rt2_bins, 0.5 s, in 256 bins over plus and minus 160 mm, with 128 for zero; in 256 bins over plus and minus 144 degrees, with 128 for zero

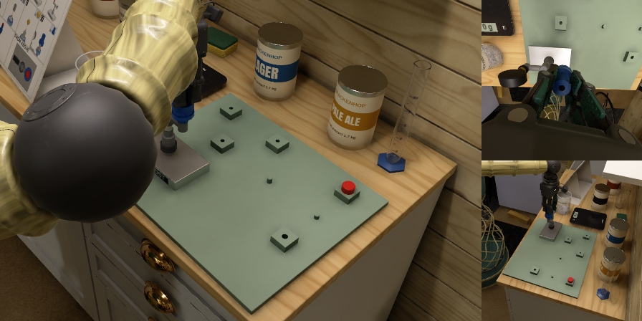R 736 -323 217, 0 1 -100, -36 -93 -1, 25. Camera 123 -903 827, 60 43 -68, 63 -77 6

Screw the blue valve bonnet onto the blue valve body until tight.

0 128 128 127 128 128 77 210
